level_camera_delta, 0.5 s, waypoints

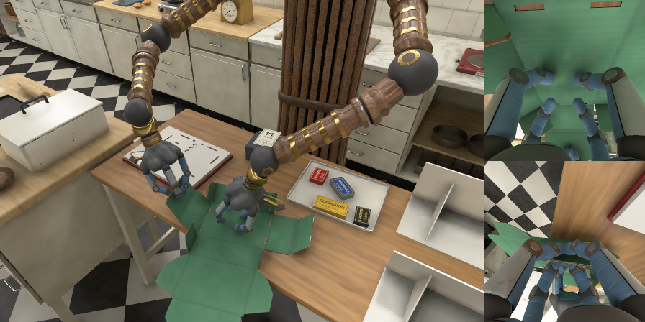R -231 760 747, 32 90 -30, 87 -15 47, 4, tips 0 -12 177, 11 -1 177, -1 11 177, -13 0 177. L -54 833 704, -35 93 11, 41 26 -87, 54, tips 0 36 178, 37 0 179, 0 -37 179, -37 0 179. Base. Camera 863, -2 65 76, 100 3 0

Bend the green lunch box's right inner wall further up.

R537484488511498540496t500508495i485501491m505490494r514497491 L502510502501499501510t500510504i506501503m500500500r500500500 B500500500
